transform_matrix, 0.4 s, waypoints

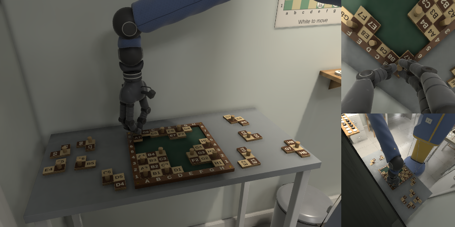R 847 -45 52, 0 0 -100, -34 94 0, 2, tips 0 -14 176, 15 10 178, -15 11 178. Camera 96 300 514, 75 -49 -45, -56 -83 -2
matrix: -0.941 -0.338 0.004 0.847 -0.338 0.941 0.005 -0.045 -0.005 0.003 -1.000 0.052; gripper: 0.002; thumb: 0.000 -0.014 0.176; index: 0.015 0.010 0.178; middle: -0.015 0.011 0.178

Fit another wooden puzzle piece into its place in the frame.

matrix: -0.932 -0.363 0.003 0.849 -0.363 0.932 0.006 -0.045 -0.005 0.005 -1.000 0.051; gripper: 0.000; thumb: 0.000 -0.011 0.176; index: 0.015 0.008 0.177; middle: -0.015 0.008 0.177
